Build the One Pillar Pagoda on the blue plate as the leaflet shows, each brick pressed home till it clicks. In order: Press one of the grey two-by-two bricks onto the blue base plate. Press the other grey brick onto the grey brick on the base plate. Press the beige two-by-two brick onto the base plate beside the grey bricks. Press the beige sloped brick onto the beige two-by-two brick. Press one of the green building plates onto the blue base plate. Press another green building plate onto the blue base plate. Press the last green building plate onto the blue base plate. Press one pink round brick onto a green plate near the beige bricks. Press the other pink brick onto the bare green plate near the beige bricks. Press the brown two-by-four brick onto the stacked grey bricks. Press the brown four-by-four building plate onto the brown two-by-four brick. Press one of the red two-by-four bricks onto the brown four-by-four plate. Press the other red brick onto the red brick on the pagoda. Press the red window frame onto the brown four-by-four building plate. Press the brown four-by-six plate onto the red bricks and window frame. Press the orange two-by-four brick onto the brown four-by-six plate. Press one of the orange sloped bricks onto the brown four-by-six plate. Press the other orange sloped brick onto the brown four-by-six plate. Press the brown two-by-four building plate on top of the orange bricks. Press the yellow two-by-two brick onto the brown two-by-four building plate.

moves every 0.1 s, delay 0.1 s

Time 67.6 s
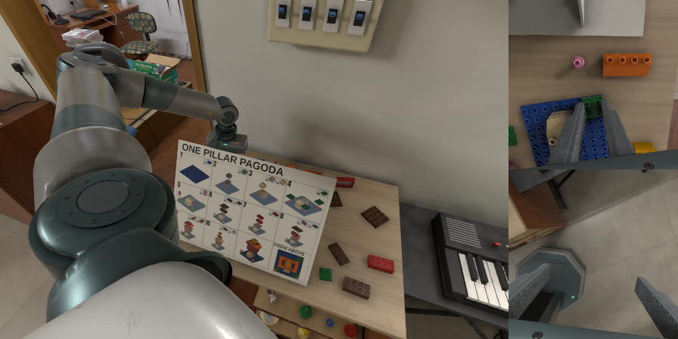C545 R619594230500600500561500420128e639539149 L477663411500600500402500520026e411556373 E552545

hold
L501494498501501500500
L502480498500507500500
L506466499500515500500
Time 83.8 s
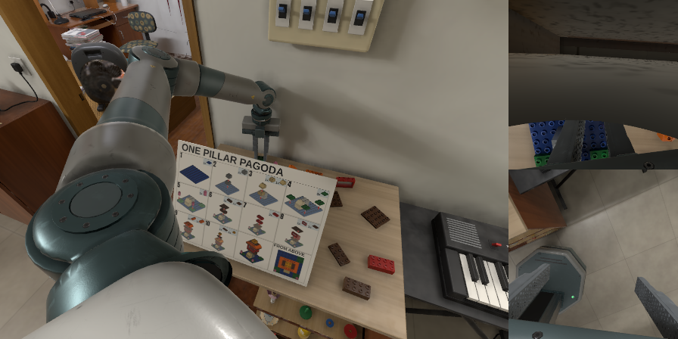C545 R619593230500600500561500420128e639539148 L505661429500600499599500485025e441557385 E552545

hold
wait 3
L501498498
hold
hold
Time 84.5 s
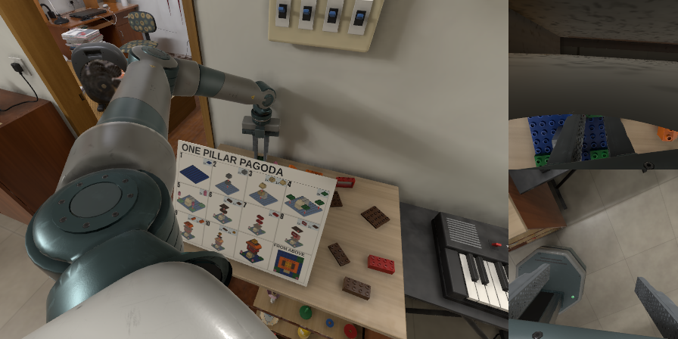C545 R619593230500600500561500420128e639539148 L505660429500600500599500485025e441557385 E552545

hold
hold
L500500498501501500500
L500501498501502500500
L499502498
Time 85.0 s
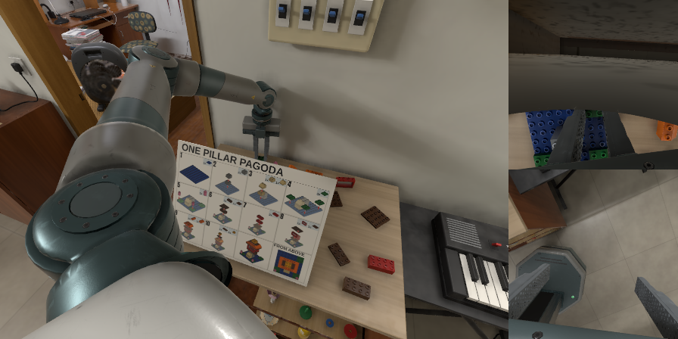C545 R619593230500600500561500420128e639539148 L505660428500600500599500484025e441557385 E552545

L499502499
L499503499
L500503499
hold
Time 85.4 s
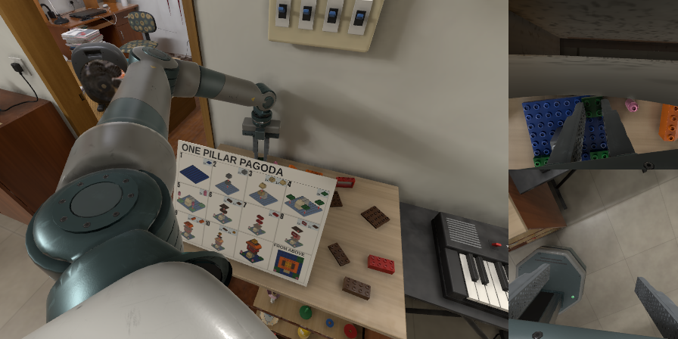C545 R619593230500600500561500420128e639539148 L505662428500600500599500483025e441557385 E552545

L499500498
L500500499
L501500499
L500500500
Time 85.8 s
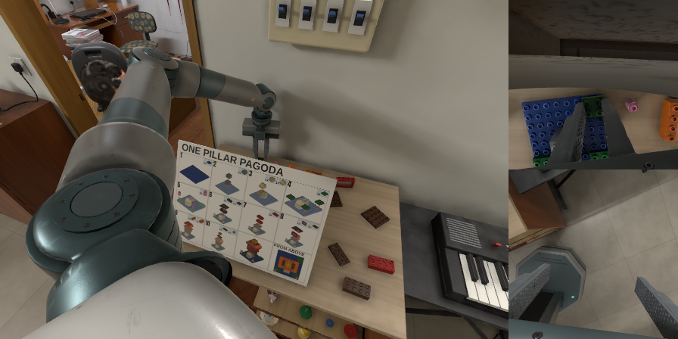C545 R619593230500600500561500420128e639539148 L505662428500600500599500483025e441557385 E552545

L499501501
L498504500e505498501
L499507499e507501502
L498509498
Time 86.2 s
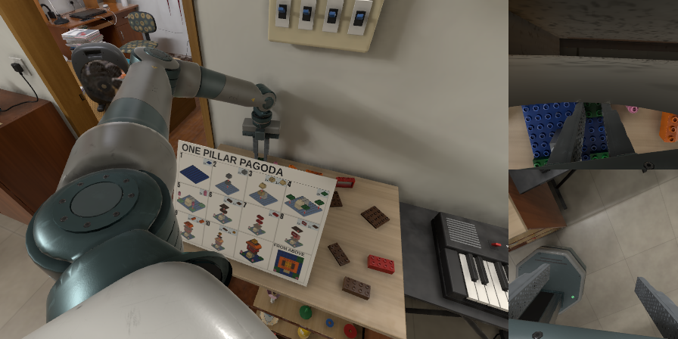C545 R619594230500600500561500420128e639539149 L505663429500600500599500483025e442558385 E552545

L498511499499500501500
hold
hold
hold
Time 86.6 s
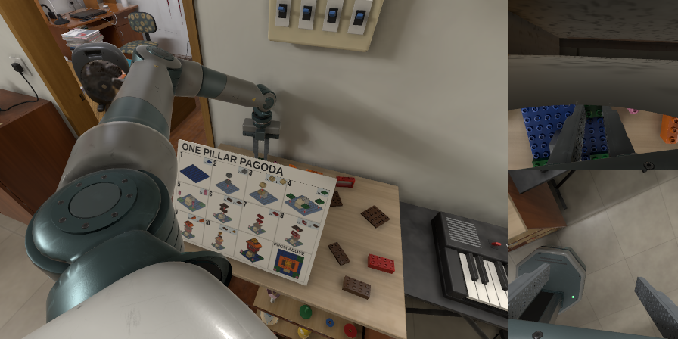C545 R619593230500600500561500420128e639538149 L505663429500600500599500483025e443557386 E552545

L498504498
L499500498500500500510
L499499498
L500497499
hold
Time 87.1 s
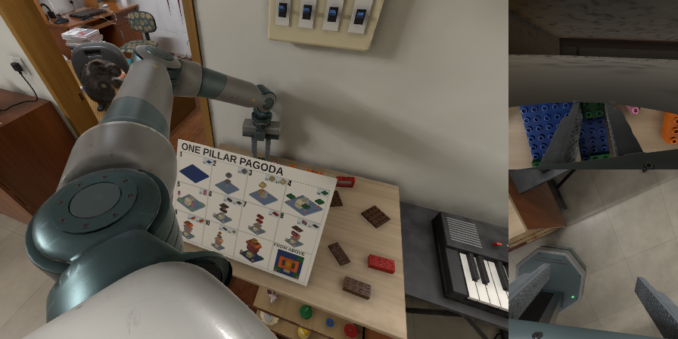C545 R619593230500600500561500420128e639538148 L505663428500600500599500483035e442557385 E552545

L500495498
L502487495500499500500
L505479492
L512478486500498500500
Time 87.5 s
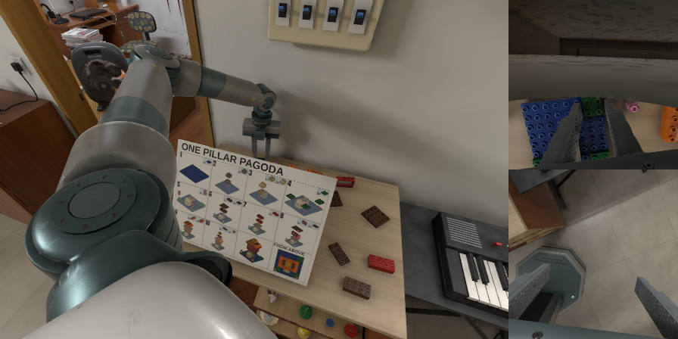C545 R618593230500600500561500421128e639538148 L505661428500600500599500483035e442556385 E552545

L519483482500497500500
L528490486500499500500
L533494495500501500500
L528502501500502500500
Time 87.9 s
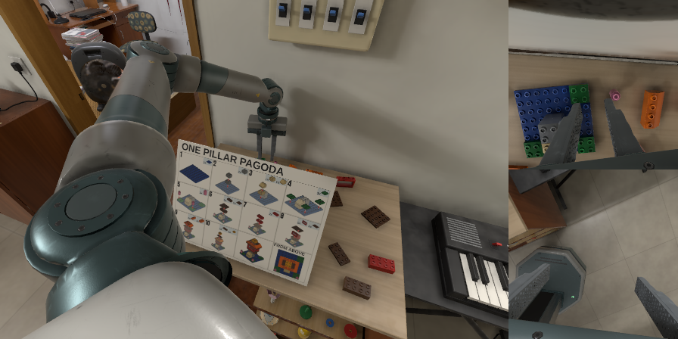C545 R619593230500600500561500420128e639538148 L511655423500600500599500486035e443554385 E552545

L519508502500502500500
L509509501
hold
hold
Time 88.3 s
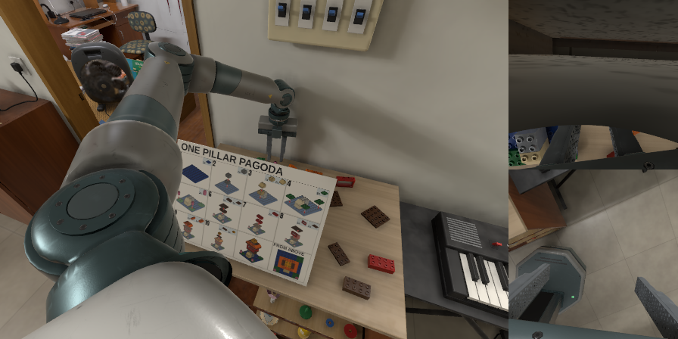C545 R618593230500600500561500421128e638538148 L519657424500600500599500483035e450556387 E552545

hold
hold
L500505499
L500511498
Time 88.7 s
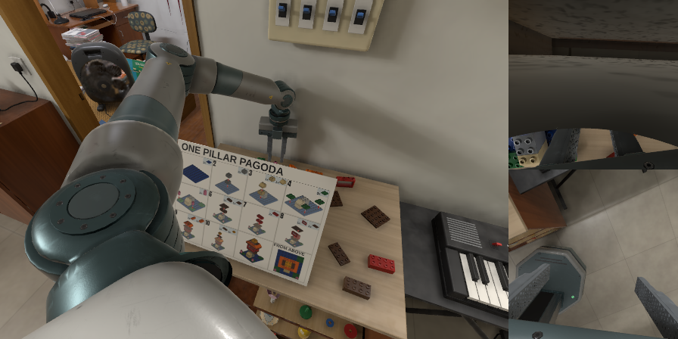C545 R618593230500600500561500420128e638538148 L519658424500600500599500483035e450556387 E552545

L500515498e510504501
L499514499
L499509499
L499505499
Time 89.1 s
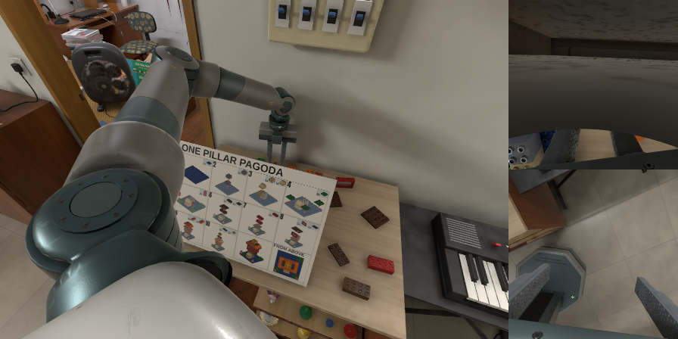C545 R619594230500600500561500420128e638539148 L519664424500600500599500483035e452558387 E552545

L500501499
L500500499501500500466
hold
hold
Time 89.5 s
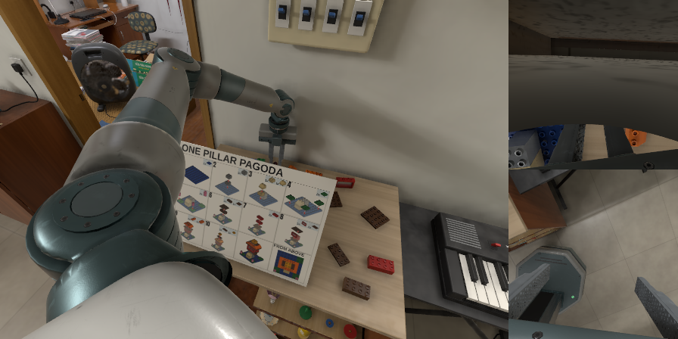C545 R618594230500600500561500420128e638539148 L519665424500600500599500483015e453558387 E552545

L499498499500500500500
L499496499
L497484498
L492470496500499500500
L477458491500496500500
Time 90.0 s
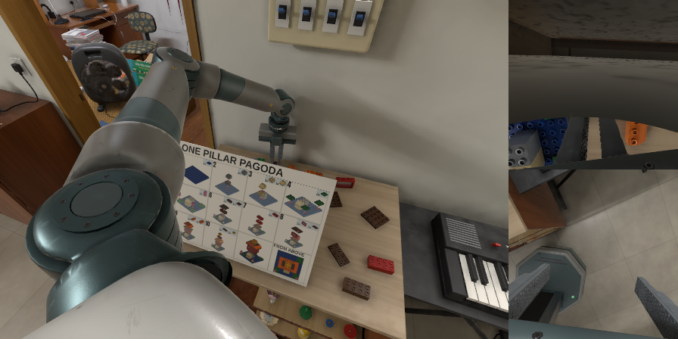C545 R618594230500600500561500420128e638539148 L519664424500600500599500483014e452558387 E552545

L461456486500493500500
L447462480499490500500
L439473477499489500500
L435486475499488500500
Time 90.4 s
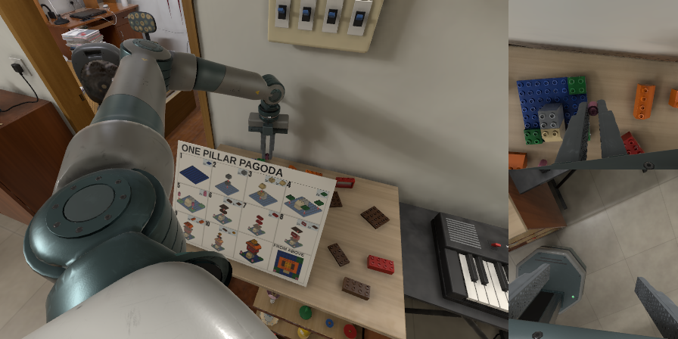C545 R618594230500600500561500420128e638539148 L508650420500600501599500490014e436553384 E552545

L433498475499488501500
L437512476499489501500
L444524479500491501500
L460532485500495500500
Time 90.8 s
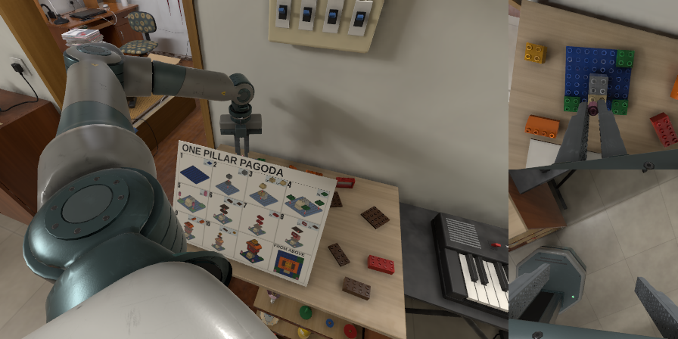C545 R619594230500600500561500420128e639539148 L486648412500600500600500504014e414553375 E552545

L476531491
L490522495
hold
hold
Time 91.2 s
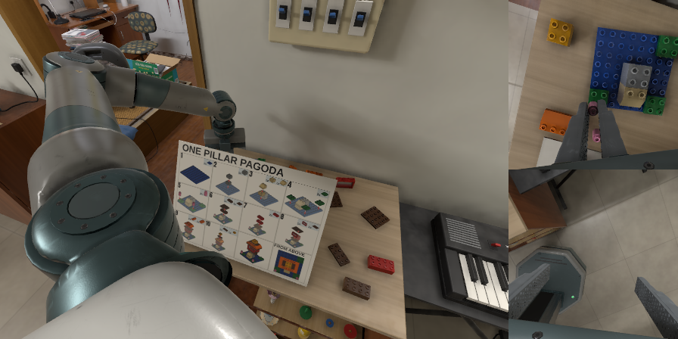C545 R619594230500600500561500420128e639539149 L475658408500600500600500509014e408555371 E552545

hold
hold
L500500499
L500501499
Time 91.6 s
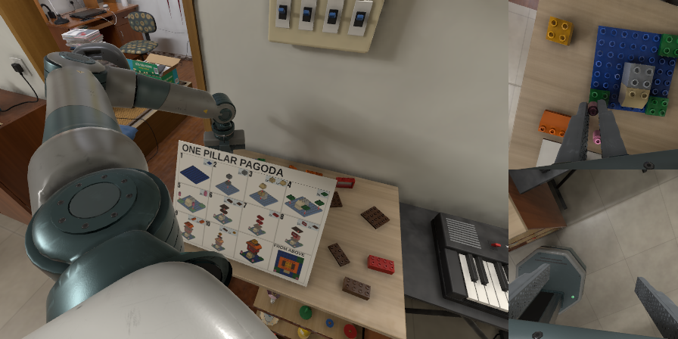C545 R619594230500600500561500420128e639539148 L475659408500600500600500509014e408555371 E552545

L500502499
L500502498
L500503498
hold
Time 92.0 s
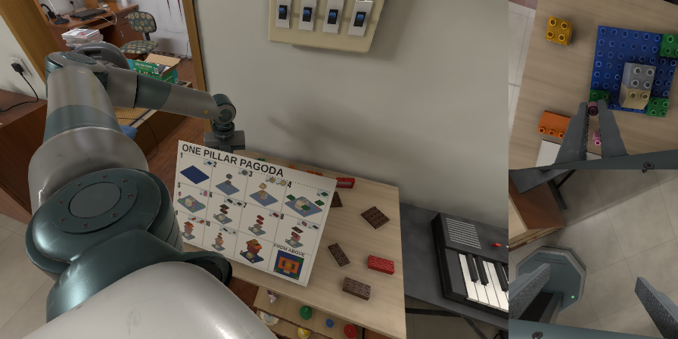C545 R619594230500600500561500420128e639539148 L475660408500600500600500509014e408555371 E552545

L499501499
L499500499
hold
L501500498
L501500500
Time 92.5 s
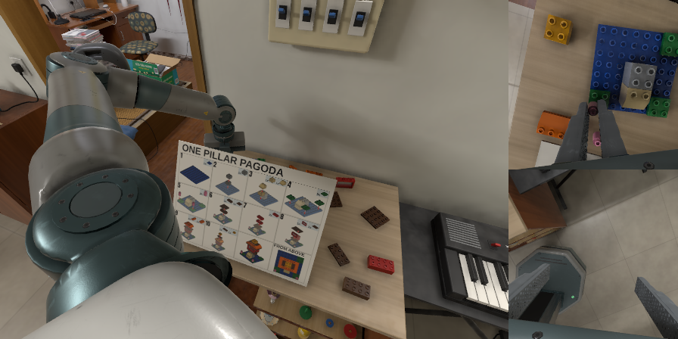C545 R619594230500600500561500420128e639539149 L475661408500600500600500509014e408555371 E552545

L500500501
L499500500
L498500499
L499499497
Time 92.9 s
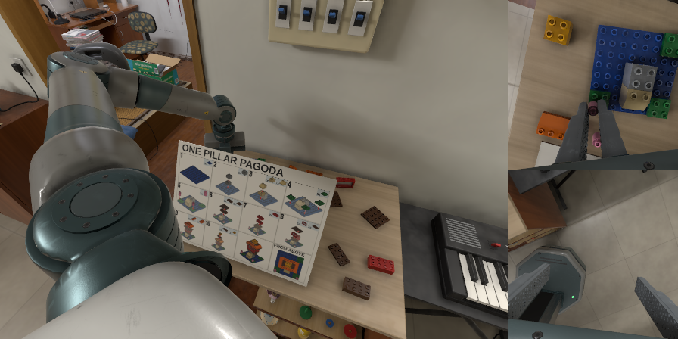C545 R619594230500600500561500420128e639539148 L475661408500600500600500509014e408555371 E552545

L500499497
L500501498
L500504499
L499506500
